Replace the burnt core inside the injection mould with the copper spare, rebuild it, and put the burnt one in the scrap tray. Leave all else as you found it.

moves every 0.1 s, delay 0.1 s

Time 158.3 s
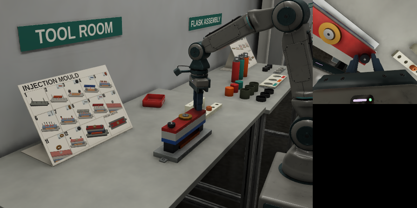C518 R540612569500600500494500600036e604518521

R501500500500560499500
R500500500500560499500
R500500500501560500500
R500500500501560500500
R500500500500560500500
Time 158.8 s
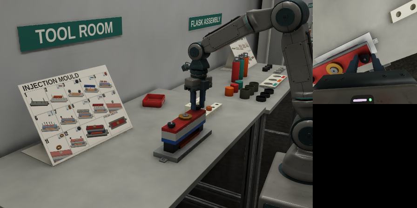C518 R540612569500600500590500543036e603518519

R500500500500560500500
R500500500500559499500
R500500500500559499500
R500500500500560500500
R500500500501560500500
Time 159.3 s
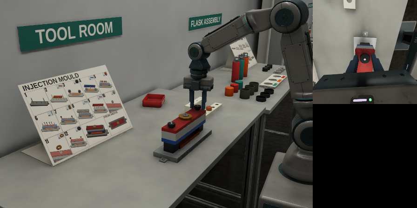C518 R540612569500600500587500450036e601518518

R500499500501560500500
R500500500500560500500
R500500500500560500500
R500500500500560499500
R500500500500556499500
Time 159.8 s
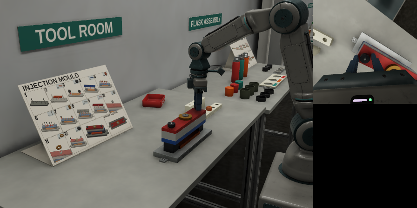C518 R540612569500600500496500400036e600518516

R500500500501536500500
hold
R500500500500502500500
hold
hold
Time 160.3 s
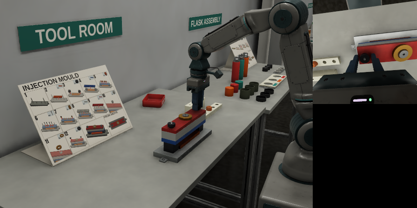C518 R540612569500600500445500416036e600518515

R500499500500475500486
R500499500500451500500
R500500500500441500500
R500500500500441501500
R500500500499440501500
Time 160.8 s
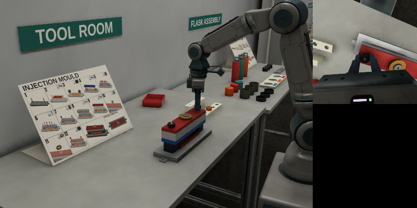C518 R540612569500600500497500400027e600518516

R500500500499440500495
R500500500500440500500
R500500501500440500500
R500500501499440500500
R500500501499440500500
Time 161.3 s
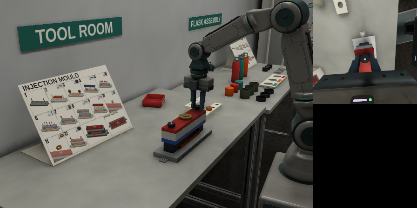C518 R540612569500600500587500450027e602518518

R500500501500440500500
R500500501500440501500
R500500501500440501500
R500500501500440500500
R500500500500440500500
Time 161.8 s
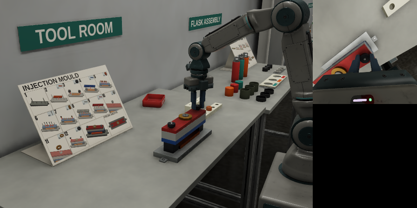C518 R540612569500600500584500554027e603518520

R500500500500440501500
R499500500499440501500
R500500500499440500500
R500500500500440500500
R500500500500440501500
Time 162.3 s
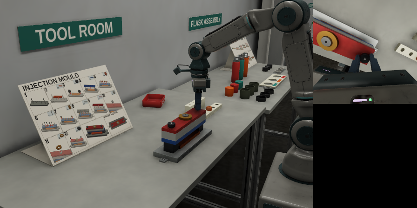C518 R540612569500600500492500600027e604518521

R500500500499440501500
R500500500499440500500
R500500500500440500500
R500500500500440501500
R500500500500440501500
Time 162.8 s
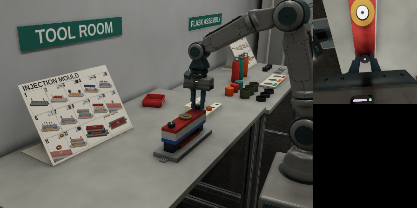C518 R540612569500600500408500540027e605518523

R500500500500441501500
R500500500500441500500
R500500500499444500500
R500500500499464501500
R500500500500486501500
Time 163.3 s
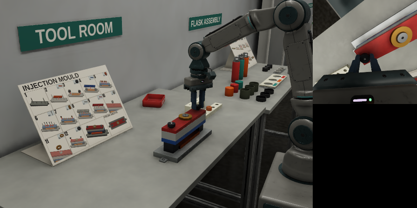C518 R540612569500600500420500439027e606518524

hold
R500500500500500500500
R500500500500504500515
R500500500500524500509
R500500500500546500500
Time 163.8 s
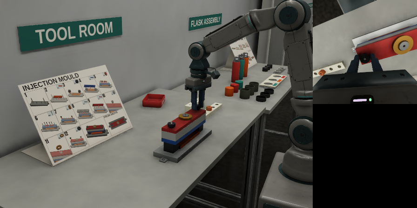C518 R540612569500600500427500431042e606518524

R500500500500558499500
R500500500500561499500
R500500500500561499500
R500499500500561500500
R500499500500561500500
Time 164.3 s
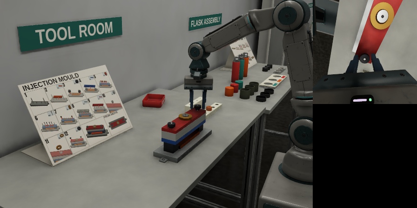C518 R540612569500600500402500522036e605518523

R500500500500561499500
R500500500500561499500
R500500500501560499500
R500500500501560499500
R500500500500557500500
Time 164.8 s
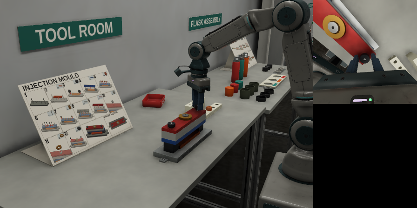C518 R540612569500600500485500599036e604518521

R500500500500537500500
R501500500500514500500
R500500500
hold
R500500500500496500484
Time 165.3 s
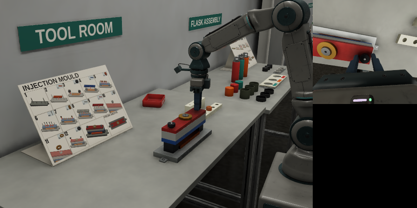C518 R540612569500600500529500596036e604518521

R500500500500476500500
R500499500500453500500
R500499500500441500500
R500499500499439501493
R500498500499439501504
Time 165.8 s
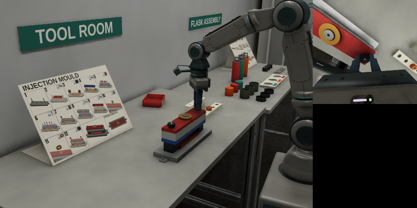C518 R540612569500600500474500597026e604518521

R500498500500439501500
R500498501500439500500
R500497501500440500500
R500497501500440501500
R500497500500439501500
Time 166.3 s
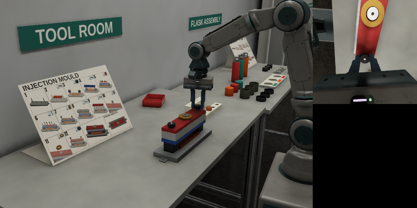C518 R540612569500600500402500521026e605518523

R500496500500439501500
R500498500500443500504
R500500500500464500500
R500500500500486500500
hold
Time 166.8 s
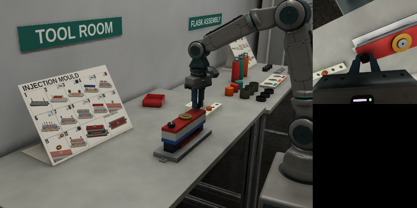C518 R540611569500600500427500432025e606518524

hold
hold
hold
R500489500
R500477500500503500500
R501466499500519500500
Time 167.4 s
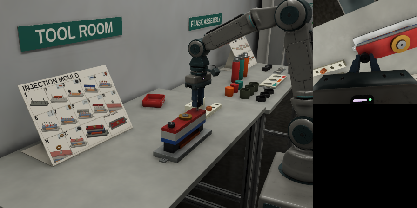C518 R540608569500600500428500430025e607518524

R502461496500538500500
R506462489500547500500
R512470481500548499500
R517490474500550499500
R520511469500552499500
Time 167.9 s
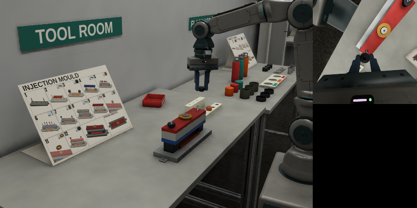C518 R544591562500600500400500503025e616515514

R519527470500553500500
R516535474500554500500
R512541480499554499500
R509544485500554499500
R507545489500555500500
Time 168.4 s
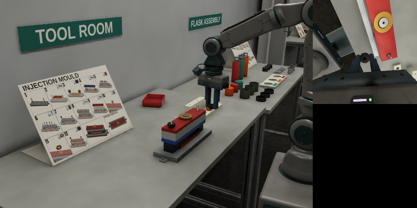C518 R552607550500600500438500579025e621514509

R506546491500555500500
R504547494500555500500
R502546497500553500500
R501539498500546500500
R501532499500536500500
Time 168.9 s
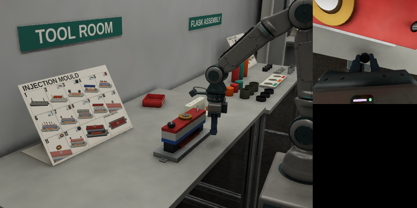C518 R554633546500600500537500593025e611516516

R501523499500521500500
R501516500
R500507500
R500502500
hold
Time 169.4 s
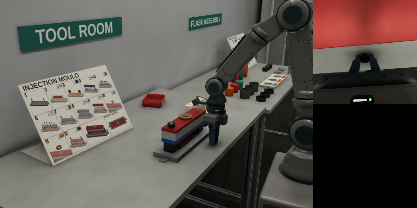C518 R554641546500600500553500585025e606517520

hold
R500501500500500500523
R500499500
R500492500
R499482500500503500500
R498469499500519499500
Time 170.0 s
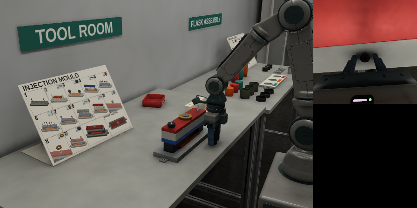C518 R554638546499600500554500584048e607517519

R496458498500536499500
R492452496500547499500
R487452493500552500500
R478456489500553500500
R472461485500553499500
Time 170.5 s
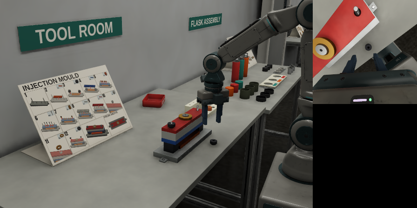C518 R549616544499600500596501527048e617514511

R465468481500553499500
R460476478500553499500
R456484476500553500500
R454489476500553500500
R455494475500553500500
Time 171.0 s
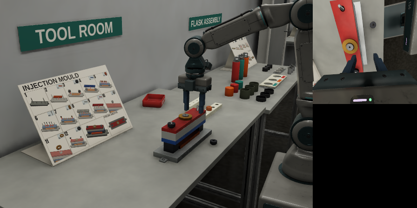C518 R530602533500600500578500437048e611515512

R457499476500552500500
R465512481500548500500
R476523487501541500500
R489528494501525500500
R497525498500510500500
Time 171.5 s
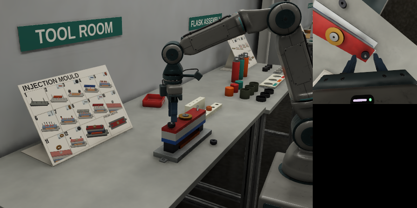C518 R512607524501600500506500400048e595520514

R501516501
hold
R500500500
hold
R500500500500500501469
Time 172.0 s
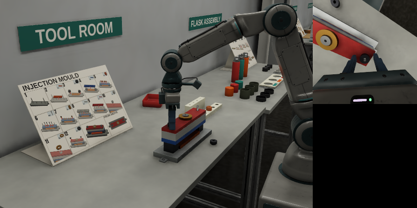C518 R511613524500600500502500400048e592521515

hold
R501499500500500500500
hold
R500500500500496500500
R500499500500475500500
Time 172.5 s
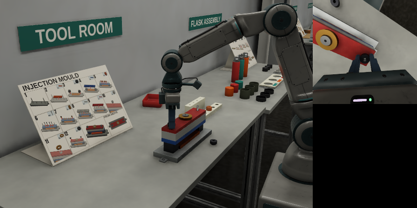C518 R512613524500600500504500400026e592521515

R500499501500453500500
R500499501500442500500
R500499501499440500500
R499499501499439500500
R499499501499439501500
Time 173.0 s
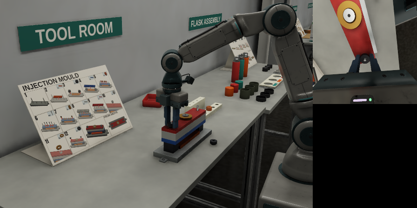C518 R511613524500600500579500438026e592521517

R499499501499439501500
R499499501500440500500
R499499500500440500500
R499499499500439500500
R499499499499439500490e500502512
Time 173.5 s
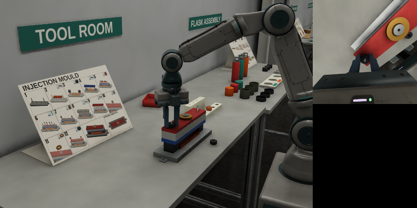C518 R511613524500600500591500542025e592521520

R499499499499439500500
R500499499499439501500
R500499499499440501500
R500499499499440501500
R500499499499439500500
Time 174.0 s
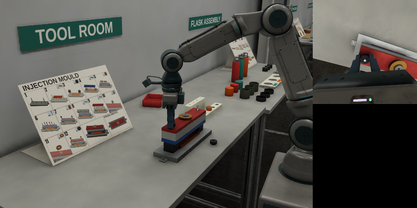C518 R511613524500600501505499600025e593522526

R500499500499439500500e501504515
R500499500499440500500
R501498500499440500500
R501498500499439500500
R501498500499439500500e501507520
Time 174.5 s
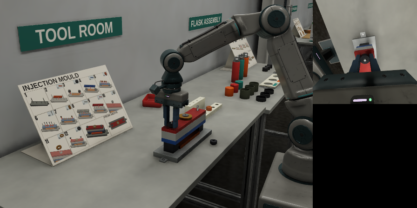C518 R511613523500600501413500549025e593524532

R501498500499440500500
R501498501499440500500
R500498501499439501500
R500498501499439501500
R500498501499440501500e498514528
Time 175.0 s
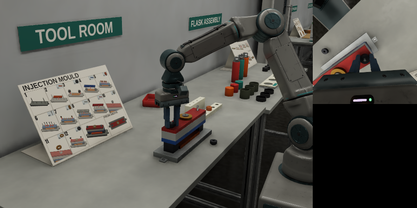C518 R511613523500600501416500445025e593528543

R500498501499440501500
R500498501499439501500
R500497501499439501500
R499497502499444501500
R499497501499464501500
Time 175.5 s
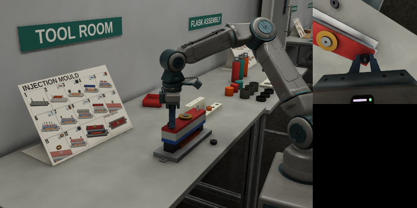C518 R512613524500600501510501401025e591537557

hold
hold
hold
R500498500500524500514
R500498499500549500511
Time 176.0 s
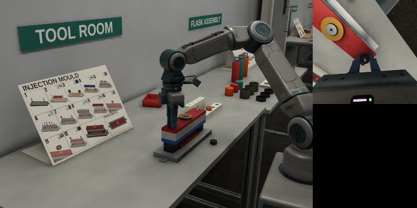C518 R512613524500600500529500404025e590540561

R500498498500561500500
R500500498500561500500e504483475
R499500498500561499500
R499501499500561499500
R499500499500560500500
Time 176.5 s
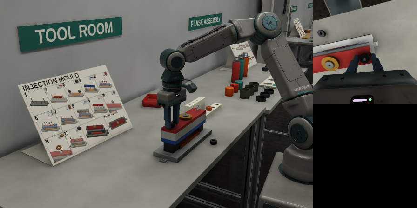C518 R511613523500600500422501438036e592529545

R499500499500560500500
R499500500500560500500
R499500500500560499500
R499500500500560499500
R499500501500561499500e499496486
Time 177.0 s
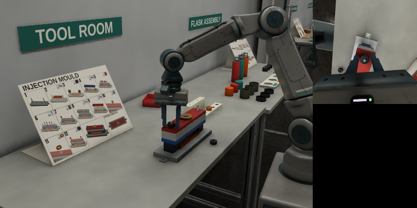C518 R511613523500600500405500530036e593525536

R499500501501561500500
R500500502501560500500
R500500501500560499500
R500500501500561499500
R500500501500561499500
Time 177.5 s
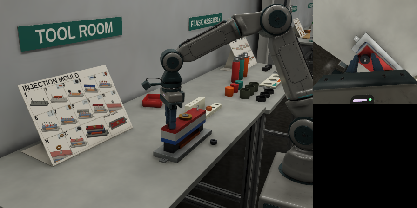C518 R510613524500600500495500600036e592523526

R501499500501560500500
R501500501501560500500e501498493
R501500501500560500500
R501500501500561500500
R501500500500561499500
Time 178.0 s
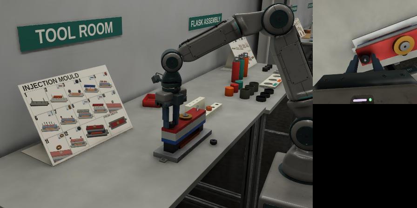C518 R511613524500600500580500560036e592522523

R501500499500560499500
R500500500500560500500
R500500500501561500500
R501500500501561500500
R500500500500560500500
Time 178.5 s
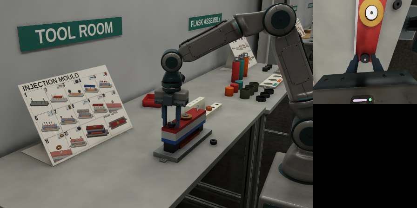C518 R511613524500600500590500456036e592521518

R500500500500560500500
R500500500500561499500
R500500500500557499500e499500497
R500500500501536500500
R500500501501514500500
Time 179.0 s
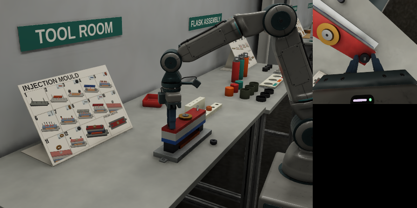C518 R511613524500600500507500400036e592521514

hold
hold
R500500500500475500486
R500499500499451501500
R500499500499440501500
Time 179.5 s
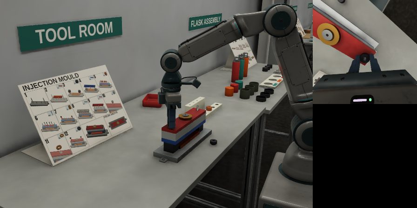C518 R511613524500600500525500403026e592521515

R500499500500439500500
R500499500500439500500
R500499500499439500500
R500499500499440501500
R500499500499440501500
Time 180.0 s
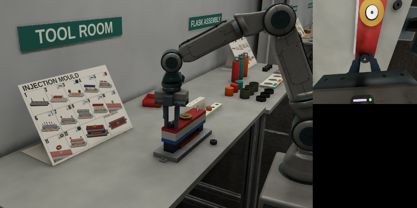C518 R511613523500600500598500478026e592521518

R499499500500439501500e501501511
R499499500500439500500
R499499500499439501500
R499499500499440501500
R499499500500440501500
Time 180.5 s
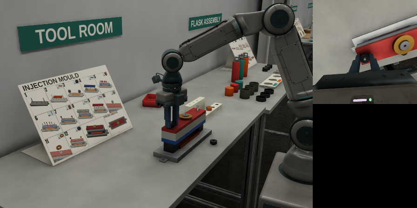C518 R511613523500600500564500577026e593522522

R499499500500439501500
R498499500499439501500
R498499500499439501500
R498499500499439501500e501504515
R498499500499439501500
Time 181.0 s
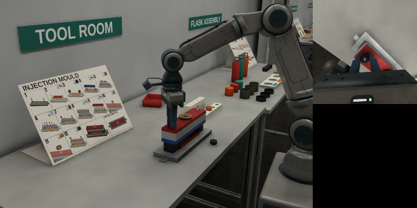C518 R511613524500600500461500592025e593523527

R498499499499440501500
R498498499499440501500
R498498499499439501500
R498498499499439501500e500507521
R498498499499439501500
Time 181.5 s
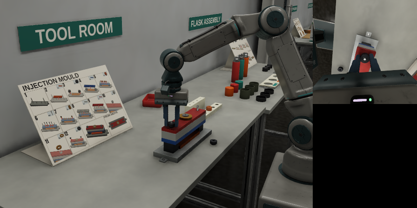C518 R511613524501600500400501508025e593525535

R498498499499439501500
R499498499499440501500
R499498499499440502500e499514527
R499498499499439501500
R499498499499439501500
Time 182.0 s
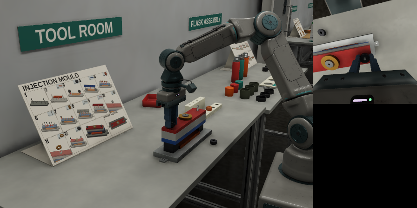C518 R511613524500600501447501415026e592530547

R499498499499439501500
R499498499499443501500e494524529
R499498500499464501500
hold
R499498500
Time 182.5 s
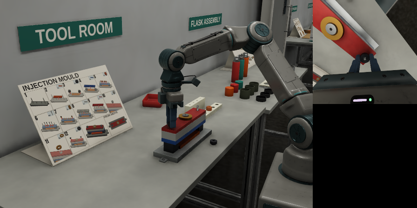C518 R511613523500600500531500405026e590541561

R499498500500500500500
hold
R500500500
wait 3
R500499500500525500514
R499498500500549500511
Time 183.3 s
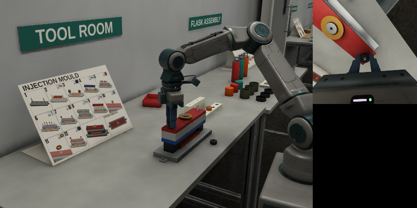C518 R511613523500600500529500404025e589541561

R499498500500560500500
R500499500500560500500
R500500500500561499500
R500500500500561499500
R500500500500560500500
